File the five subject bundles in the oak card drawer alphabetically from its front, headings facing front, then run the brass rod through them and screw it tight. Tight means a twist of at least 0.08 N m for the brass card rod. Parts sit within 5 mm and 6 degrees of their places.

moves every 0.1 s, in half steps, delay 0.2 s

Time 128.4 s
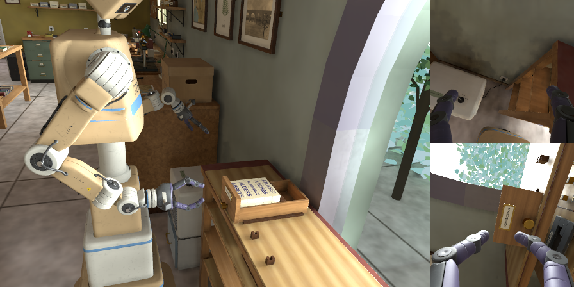C523 R494643473596501529503599485037t500473646i500526647e387599444 L486642615562577518555475420126t500574646i500426647e392617578

hold
hold
hold
hold
hold
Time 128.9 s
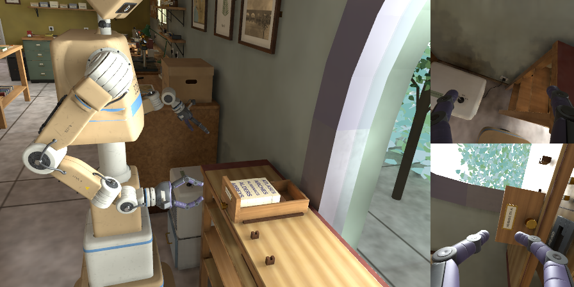C523 R494642473596500529504599486037t500473646i500526647e387599444 L486642615562577518555475420126t500574646i500426647e392617577

hold
hold
hold
hold
hold
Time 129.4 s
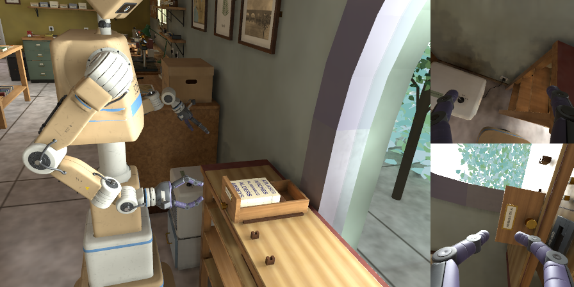C523 R494642473596500529504599486037t500473646i500526647e387599444 L486642615562577518555475420126t500574646i500426647e392617577

done
